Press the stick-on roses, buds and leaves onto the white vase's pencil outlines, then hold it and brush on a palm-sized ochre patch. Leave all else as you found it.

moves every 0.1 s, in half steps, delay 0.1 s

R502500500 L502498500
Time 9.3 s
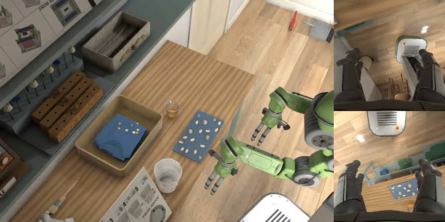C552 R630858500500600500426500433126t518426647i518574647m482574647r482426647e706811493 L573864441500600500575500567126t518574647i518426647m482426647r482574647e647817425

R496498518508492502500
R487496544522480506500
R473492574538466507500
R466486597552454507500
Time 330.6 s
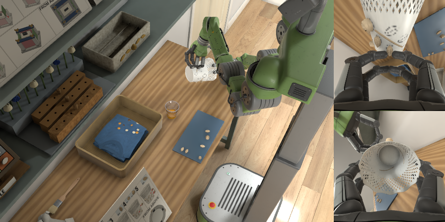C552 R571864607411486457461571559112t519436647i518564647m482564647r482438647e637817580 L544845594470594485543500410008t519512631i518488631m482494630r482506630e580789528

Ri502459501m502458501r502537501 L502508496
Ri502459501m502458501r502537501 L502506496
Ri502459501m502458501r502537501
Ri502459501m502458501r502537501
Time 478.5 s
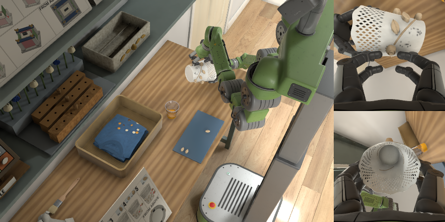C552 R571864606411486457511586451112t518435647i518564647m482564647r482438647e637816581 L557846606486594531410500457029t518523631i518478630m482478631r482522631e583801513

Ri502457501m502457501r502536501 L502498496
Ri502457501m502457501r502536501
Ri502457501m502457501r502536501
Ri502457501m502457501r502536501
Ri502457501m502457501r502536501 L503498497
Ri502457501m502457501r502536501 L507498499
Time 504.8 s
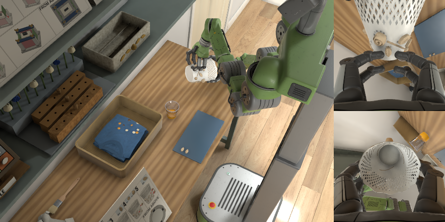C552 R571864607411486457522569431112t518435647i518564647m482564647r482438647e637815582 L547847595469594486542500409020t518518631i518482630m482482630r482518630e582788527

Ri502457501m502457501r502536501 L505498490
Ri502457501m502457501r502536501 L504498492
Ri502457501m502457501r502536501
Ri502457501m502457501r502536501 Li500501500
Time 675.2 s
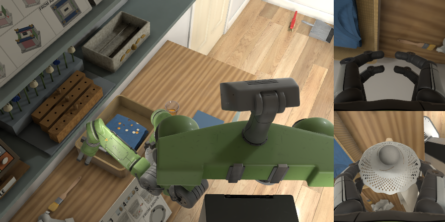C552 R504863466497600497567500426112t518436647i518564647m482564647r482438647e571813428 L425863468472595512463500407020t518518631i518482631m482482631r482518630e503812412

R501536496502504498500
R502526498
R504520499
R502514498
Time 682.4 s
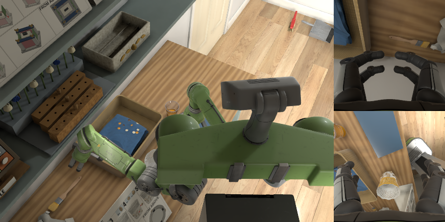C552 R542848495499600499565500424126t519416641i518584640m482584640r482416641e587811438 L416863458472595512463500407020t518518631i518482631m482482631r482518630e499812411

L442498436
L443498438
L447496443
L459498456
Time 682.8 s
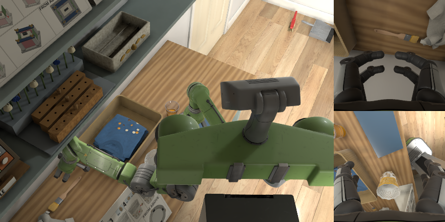C552 R542848495499600499565500424126t519416641i518584640m482584640r482416641e587811438 L403863446472595512462501407020t518518631i518482631m482482631r482518630e492811410

L474496470
L490498485
hold
hold
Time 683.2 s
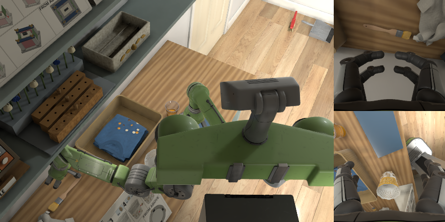C552 R542848495499600499565500424126t519416641i518584640m482584640r482416641e587811438 L397863439472595512462501407020t518518631i518482631m482482631r482518630e488810409

hold
hold
L500498498
hold
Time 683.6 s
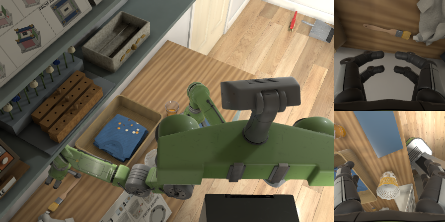C552 R542849495499600499565500424126t519416641i518584640m482584640r482416641e587811438 L397863439472595512463500407020t518518631i518482631m482482631r482518630e488810409

hold
hold
hold
hold
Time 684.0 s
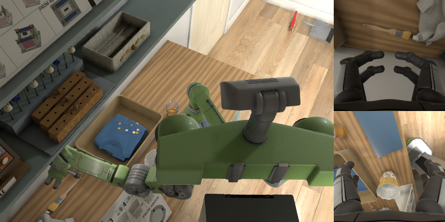C552 R542849495499600499565500424126t519416641i518584640m482584640r482416641e587811438 L397863439472595512463500407020t518518631i518482631m482482631r482518630e488810409

hold
hold
hold
hold
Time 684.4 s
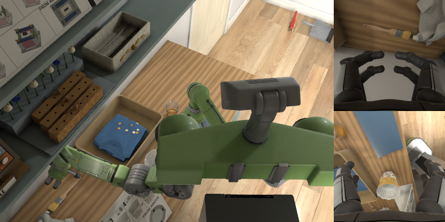C552 R542849495499600499565500424126t519416641i518584640m482584640r482416641e587811438 L397863439472595512463500407020t518518631i518482631m482482631r482518630e488810409

hold
hold
hold
hold
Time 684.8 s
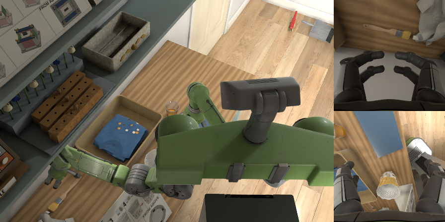C552 R542849495499600499565500424126t519416641i518584640m482584640r482416641e587811438 L397863439472595512463500407020t518518631i518482631m482482631r482518630e488810409

done
